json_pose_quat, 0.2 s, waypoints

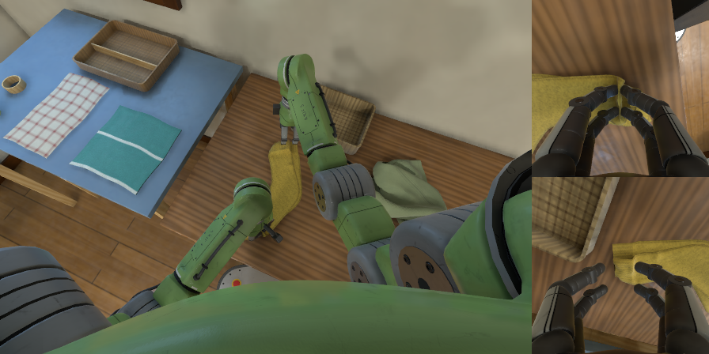R 552 -147 90, 0 0 -100, -99 12 0, 40, tips 18 -28 147, 18 28 147, -18 28 146, -18 -28 146. L 269 -6 35, 0 0 -100, -59 81 0, 0, tips 18 6 148, 18 -9 148, -18 -8 148, -18 7 148. Base. Head -8 66. Camera 92 -9 803, 40 -6 -91, -14 -99 0
{"right": {"position": [0.552, -0.147, 0.090], "rotation": [0.000, 0.663, -0.749, 0.001], "gripper": 0.040, "thumb": [0.018, -0.028, 0.147], "index": [0.018, 0.028, 0.147], "middle": [-0.018, 0.028, 0.146], "ring": [-0.018, -0.028, 0.146]}, "left": {"position": [0.269, -0.006, 0.035], "rotation": [0.002, 0.312, -0.950, 0.000], "gripper": 0.000, "thumb": [0.018, 0.006, 0.148], "index": [0.018, -0.009, 0.148], "middle": [-0.018, -0.008, 0.148], "ring": [-0.018, 0.007, 0.148]}, "base": [0.000, 0.000, 0.000], "head": [-0.140, 1.152]}

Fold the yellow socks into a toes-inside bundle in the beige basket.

{"left": {"position": [0.271, -0.001, 0.034], "rotation": [0.002, 0.291, -0.957, 0.000], "thumb": [0.018, -0.026, 0.127], "index": [0.018, 0.034, 0.117], "middle": [-0.018, 0.034, 0.117], "ring": [-0.018, -0.034, 0.117]}}
